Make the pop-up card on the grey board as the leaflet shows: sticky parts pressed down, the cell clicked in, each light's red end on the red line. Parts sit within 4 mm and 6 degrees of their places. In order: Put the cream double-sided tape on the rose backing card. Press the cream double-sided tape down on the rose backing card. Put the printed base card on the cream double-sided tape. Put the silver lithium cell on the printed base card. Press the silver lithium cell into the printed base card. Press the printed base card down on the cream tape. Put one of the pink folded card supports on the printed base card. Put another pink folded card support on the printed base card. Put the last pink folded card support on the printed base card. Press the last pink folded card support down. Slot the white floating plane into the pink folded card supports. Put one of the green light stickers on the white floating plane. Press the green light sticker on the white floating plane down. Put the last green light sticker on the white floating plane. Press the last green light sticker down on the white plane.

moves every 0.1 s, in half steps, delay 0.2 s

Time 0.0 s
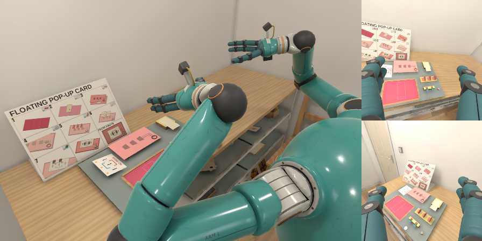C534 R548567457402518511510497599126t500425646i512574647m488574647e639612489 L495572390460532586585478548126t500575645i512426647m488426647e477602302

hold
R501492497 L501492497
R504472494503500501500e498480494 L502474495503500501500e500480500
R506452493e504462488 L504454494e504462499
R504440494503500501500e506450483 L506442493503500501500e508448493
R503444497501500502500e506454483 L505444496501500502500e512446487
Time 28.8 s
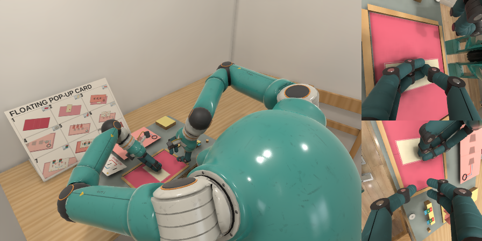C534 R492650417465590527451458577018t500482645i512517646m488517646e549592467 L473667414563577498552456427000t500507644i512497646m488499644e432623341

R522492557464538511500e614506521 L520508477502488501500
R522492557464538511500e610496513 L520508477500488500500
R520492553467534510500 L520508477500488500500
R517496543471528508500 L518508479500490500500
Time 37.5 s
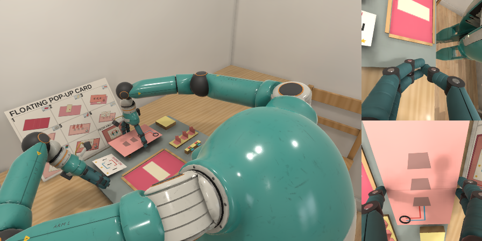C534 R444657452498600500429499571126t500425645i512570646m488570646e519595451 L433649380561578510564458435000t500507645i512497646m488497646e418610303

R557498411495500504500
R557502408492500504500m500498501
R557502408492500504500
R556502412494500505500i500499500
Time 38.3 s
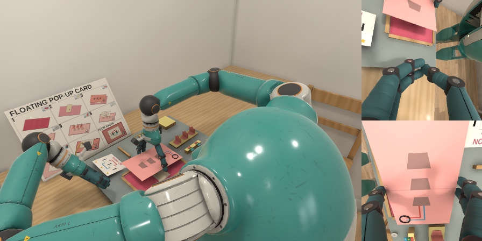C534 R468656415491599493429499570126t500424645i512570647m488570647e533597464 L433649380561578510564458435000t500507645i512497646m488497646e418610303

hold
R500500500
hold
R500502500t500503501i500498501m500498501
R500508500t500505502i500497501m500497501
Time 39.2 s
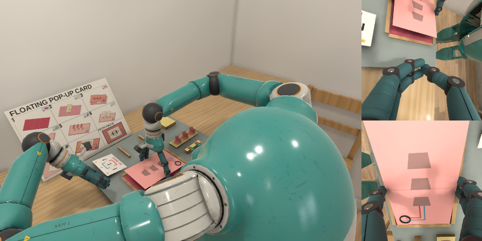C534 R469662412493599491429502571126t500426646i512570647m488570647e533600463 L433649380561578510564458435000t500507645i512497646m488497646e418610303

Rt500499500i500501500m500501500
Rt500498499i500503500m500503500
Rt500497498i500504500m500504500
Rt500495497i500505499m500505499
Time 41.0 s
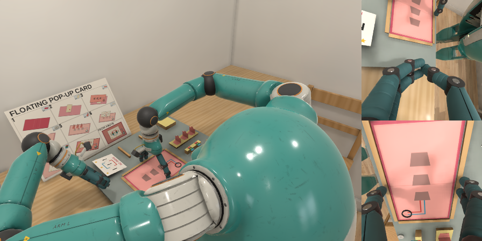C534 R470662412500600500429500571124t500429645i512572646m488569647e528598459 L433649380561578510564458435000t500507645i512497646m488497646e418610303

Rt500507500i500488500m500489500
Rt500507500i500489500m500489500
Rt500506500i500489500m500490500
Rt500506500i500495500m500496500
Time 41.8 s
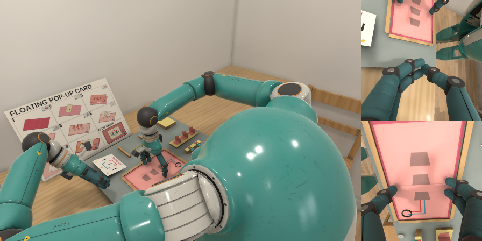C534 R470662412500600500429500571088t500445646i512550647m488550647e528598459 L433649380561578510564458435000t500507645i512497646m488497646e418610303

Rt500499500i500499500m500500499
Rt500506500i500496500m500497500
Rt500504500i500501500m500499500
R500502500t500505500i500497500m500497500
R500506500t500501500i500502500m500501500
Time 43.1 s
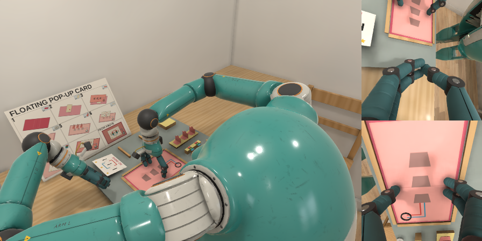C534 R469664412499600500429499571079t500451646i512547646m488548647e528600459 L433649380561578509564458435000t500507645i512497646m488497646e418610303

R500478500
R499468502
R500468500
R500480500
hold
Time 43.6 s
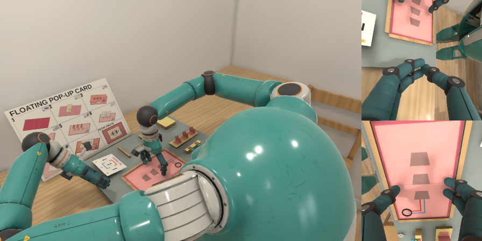C534 R469661412500600500429500571080t500451646i512548646m488548647e528597459 L433649380561578510564458435000t500507645i512497646m488497646e418610303

hold
hold
hold
Rt500496501i500504501m500504501
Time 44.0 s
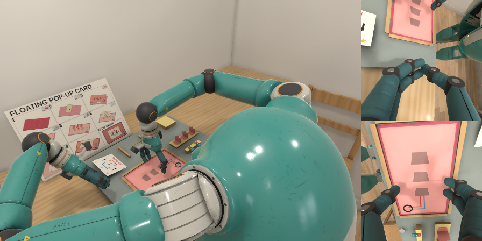C534 R470658412500600500429500571080t500451646i512548646m488548647e528596459 L433649380561578510564458435000t500507645i512497646m488497646e418610303

Rt500487502i500511502m500512502
Rt500479501i500520501m500517501
Rt500479499i500521499m500517500
Rt500488499m500516498
Rt500495499i500508499
Rt500496499
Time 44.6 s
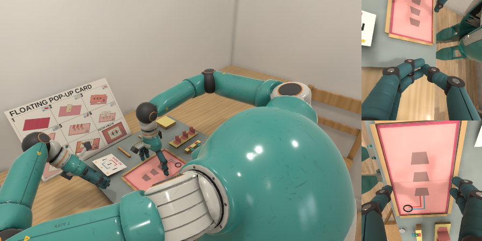C534 R470658412500600500429500571109t500435647i512563648m488561648e528596459 L433649380561578510564458435000t500507645i512497646m488497646e418610303

hold
R502498501t500503500i500495500m500496500
R506482502500508500500t500512500i500488500m500488500
R511466506500520500500t500512500m500488500
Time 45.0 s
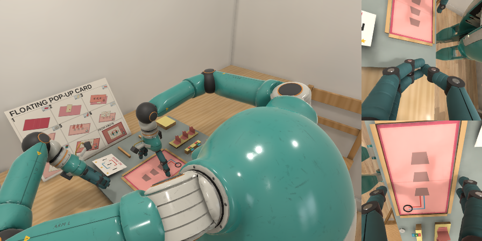C534 R470658412500600500429500571126t500425645i512574647m488574647e528596459 L433649380561578510564458435000t500507645i512497646m488497646e418610303

R523474510500534500500t500510499i500489499m500489499
R533492512502546501500t500507500i500489500m500489500
R536500515502554501500t500506500i500489500m500488500
R536500515502554501500t500506500i500488500m500488500
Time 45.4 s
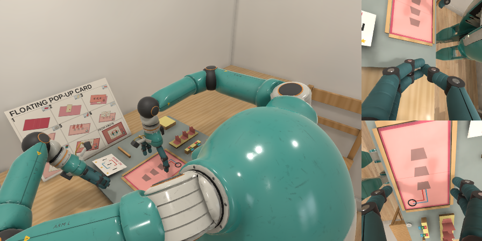C534 R472653413500600500440500580107t500437646i512562647m488561647e530593461 L433649380561578510564458435000t500507645i512497646m488497646e418610303

R536500515500554500500t500506500i500488499m500488498
R536500515500554500500t500507500i500488495m500488493
R536500515502554501500t500508500i500488490m500487488
R535500514502554501500t500509500i500487485m500488486
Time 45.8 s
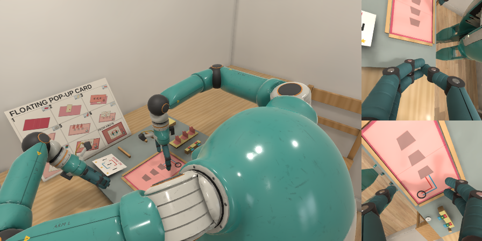C534 R480653416500600500476500597086t500444646i512548647m488547646e536594466 L433649380561578510564458435000t500507645i512497646m488497646e418610303

R535500514500554500500t500509496i500489488m500489490
R536500515500554500500t500509492i500490493m500490495
R536500515502554501500t500509489i500490498m500491498
R536500515502554501500t500512487i500494500m500494500
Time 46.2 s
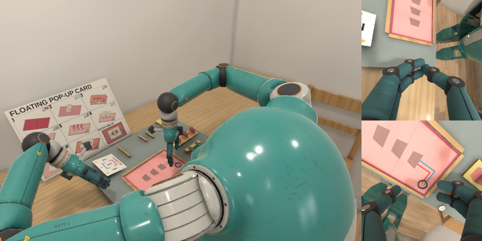C534 R488653419500600500517500599060t500454645i512532633m488531632e543595470 L433649380561578510564458435000t500507645i512497646m488497646e418610303

R536500515502554501500t500511491i500495500m500496500
R536500515500554500500t500509494m500498500
R536500515500554500500t500507498
R536500515502554501500t500506500
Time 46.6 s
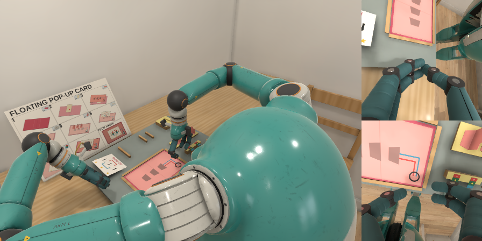C534 R496653423500600500555500584038t500468632i512523631m488523631e551595473 L433649380561578510564458435000t500507645i512497646m488497646e418610303

R536498515502554501500t500505500
R536500515500554500500t500503500
R535500514500554500500
R535502514500554500500e538492509
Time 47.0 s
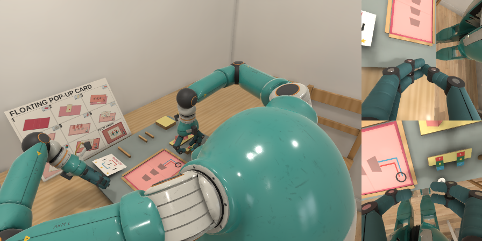C534 R504653426500600500584500555029t500476630i512522631m488522631e560595476 L433649380561578510564458435000t500507645i512497646m488497646e418610303

R536506515502554501500
R535514514502550501500
R524530508500534500500
R512540504501518498500
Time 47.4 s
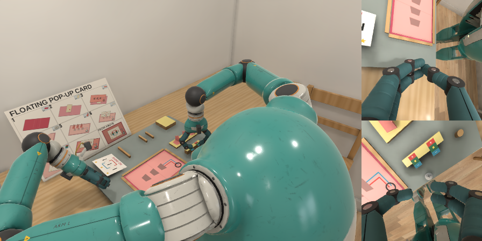C534 R512654429500600500598500517028t500477630i512522631m488522631e569594478 L433649380561578509564458435000t500507645i512497646m488497646e418610303

R503528502
hold
hold
hold
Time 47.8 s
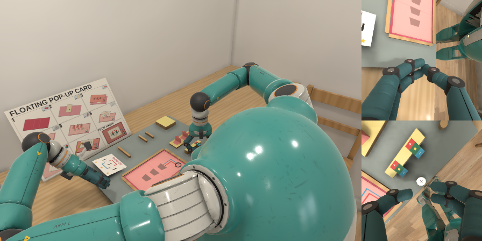C534 R515660430500600500600500500028t500477630i512522631m488522631e572598478 L433649380561578510564458435000t500507645i512497646m488497646e418610303

R499512502
R500524503497500500500
R500528503
R501526506
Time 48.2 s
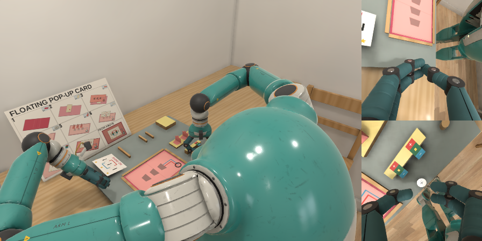C534 R515662431500600500600500500028t500477630i512522631m488522631e572598478 L433649380561578510564458435000t500507645i512497646m488497646e418610303

R500528503
R500528500
R500518500
hold
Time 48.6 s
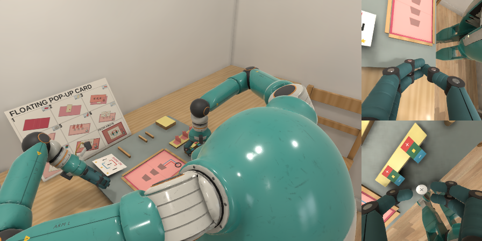C534 R515668432500600499600500500028t500477630i512522631m488522631e574602478 L433649380561578510564458435000t500507645i512497646m488497646e418610303

hold
Rt500503501i500495500m500495500
Rt500504501
Rt500504500i500495500m500495500
Rt500504500i500495500m500495500
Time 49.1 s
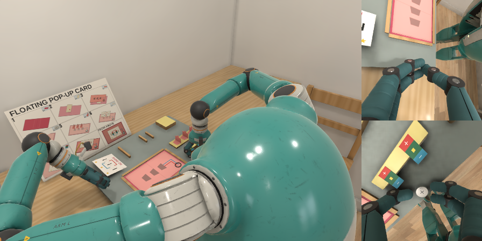C534 R515669432500600499600500500025t500478629i512520631m488520631e574603478 L433649380561578510564458435000t500507645i512497646m488497646e418610303

Ri500495500m500495500
Rt500503500i500495500m500495500
Rt500503500i500495500m500495500
Rt500504500i500495500m500495500
Rt500499500i500497500m500495500
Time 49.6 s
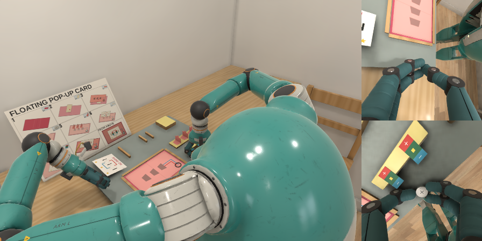C534 R515669432500600499600500500014t500482629i512514631m488514631e574603478 L433649380561578510564458435000t500507645i512497646m488497646e418610303

Rt500501499i500499499m500499499
Rt500502498i500498498m500498498
hold
Rt500504498i500497498m500497498
Rt500504499
hold
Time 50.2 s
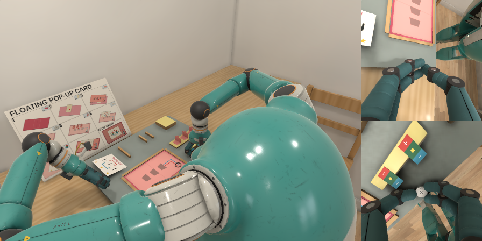C534 R515670432500600499600500500011t500483629i512511631m488511631e574603478 L433649380561578509564458435000t500507645i512497646m488497646e418610303

hold
R498492499 L514504521
R498482499 L532510544
R492470497 L547514563
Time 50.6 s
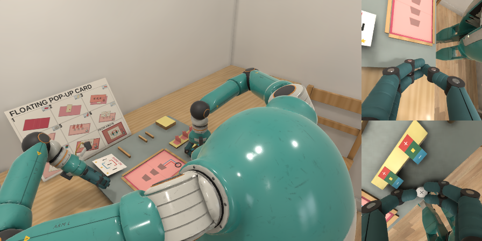C534 R515670432500600499600500500010t500484629i512511631m488511631e574603478 L433649380561578510564458435000t500507645i512497646m488497646e418610303

R482466491 L555516574
R454478478 L558518579
R428494466e415506483 L560518580500498500500
R416500459502500501500 L558518579
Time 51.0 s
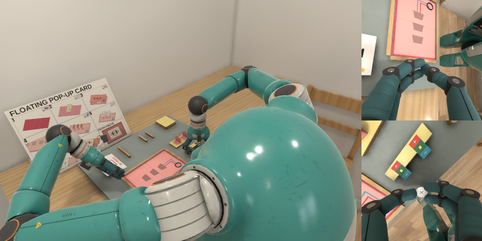C534 R512663430500600499600500500011t500484629i512511631m488511631e571601478 L444652394562578509564458435000t500507645i512497646m488497646e418614314

R419500461 L556520575
R440506470 L553526565
R462510481 L546530555
R483508492 L534530541
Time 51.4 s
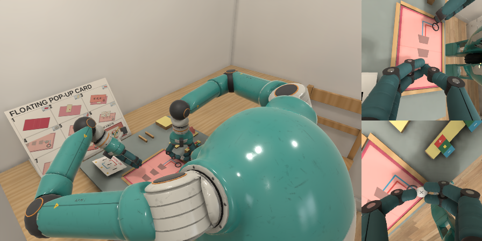C534 R495663421500600500600500500011t500484629i512511631m488511631e552603473 L457656411562578509564457436000t500507645i512497646m488497646e422618330

L525524526
L513514512
hold
R498500499
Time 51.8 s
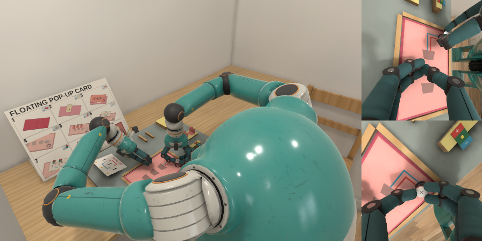C534 R492664420500600500600500500011t500484629i512511631m488511631e547604471 L464662419562578509564457436000t500507645i512497646m488497646e426622339

hold
Rt500504498i500496498m500496498 L500502500
R501506498t500506497i500494497m500494497 L499510502
R501512498t500507497 L499518502
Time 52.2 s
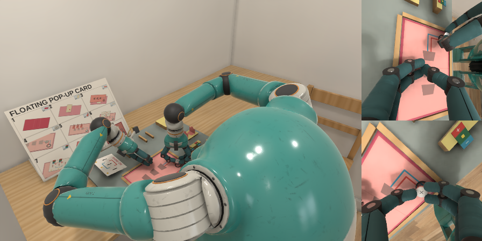C534 R491664420500600499600500500011t500484629i512511631m488511631e547604470 L464662419561578510564458436000t500507645i512497646m488497646e426622339

R501516498 L499516502
R503516500t500505498i500496499m500496499 L499512502
Rt500502499i500499500m500499500 L500510500
R500504500t500499499i500502500m500502500 L500508500
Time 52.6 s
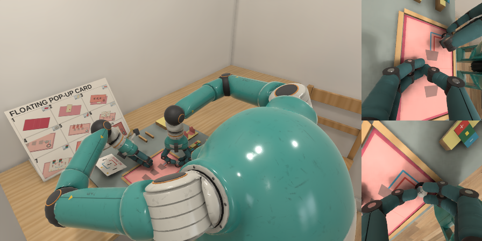C534 R492667419500600499600500500008t500484630i512509630m488510630e547606470 L463665419561578509564458436000t500507645i512497646m488497646e426623339

Rt500498499i500503500m500503500
Rt500496499i500505500m500505500 L501506498
Rt500495499i500506500m500505500
Rt500494500i500510500m500510500
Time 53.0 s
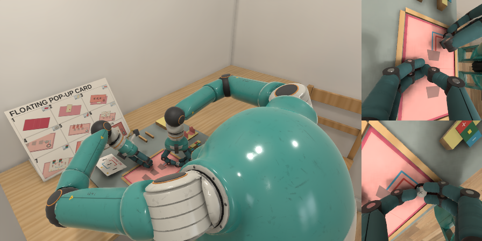C534 R492668419500600499600500500010t500483629i512510630m488511630e547606470 L463666420561578510564458436000t500507645i512497646m488499645e427624339

Rt500497500i500508500m500508500
Rm500505501
hold
hold
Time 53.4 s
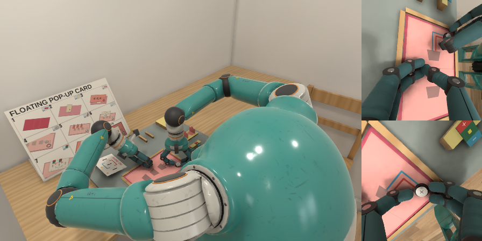C534 R492668419500600499600500500025t500478629i512520630m488520630e547606470 L463666420561578510564458436000t500507645i512497646m488499645e427624339

Lt500497500
R500492500
R502486501
R514484501501500488500 Lt500497499
R532488501501500476500
R527496500500500480500 L501506498500500500500
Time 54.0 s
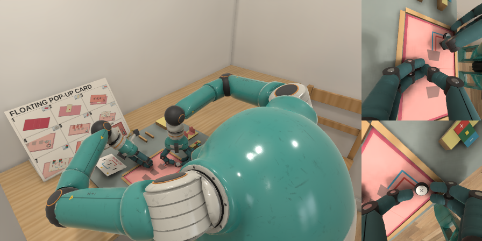C534 R492666419500600500600500500026t500478629i512521630m488521631e548606470 L463666420561578510564458436000t500507645i512497646m488499645e427624339

R512506501 Lt500498499
R503512500500500497500
R500512500
R500510500
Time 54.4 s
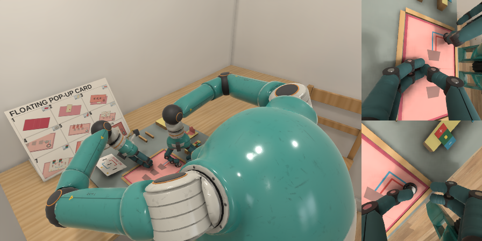C534 R497666420512599500599488500026t500478629i512521630m488521631e546605470 L463666420561579510564458436000t500507645i512497646m488499645e427624339

R500512500t500500501
R500514500
R502516501t500499503
R504516501t500497504
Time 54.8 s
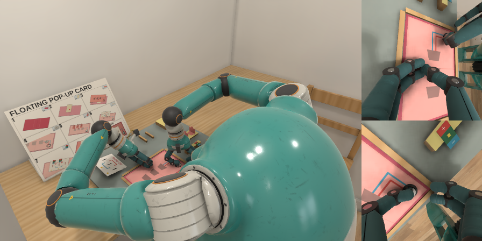C534 R497667420512599500599488500025t500479627i512521630m488521631e546606470 L463666420561579510564458436000t500507645i512497646m488499645e427624339

hold
Rt500496506
Rt500495506
R506506499t500495507 Lm500499501
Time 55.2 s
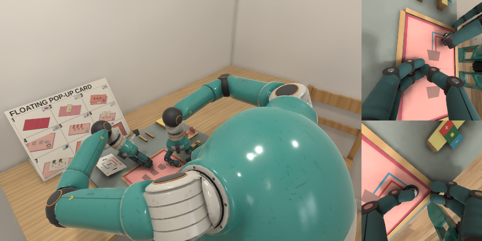C534 R496668420511599500599489500024t500480626i512521630m488521631e546606470 L463666420561579510564458436000t500507645i512497646m488499645e427624339

R506498499t500494507
R503492500t500494506
R500490500
R483492500500500510500
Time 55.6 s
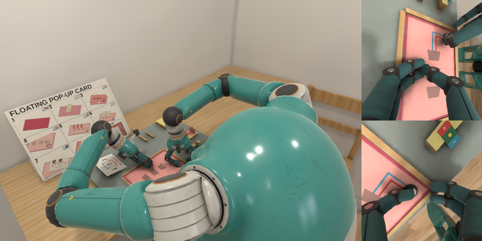C534 R497667420511599500599489500024t500480628i512521630m488521631e546606470 L463666420561579510564458436000t500507645i512497646m488499645e427624339

R466498499500500523500 Lt500498499
R472506501500500520500t500502497
R489512502t500503496
R497512500
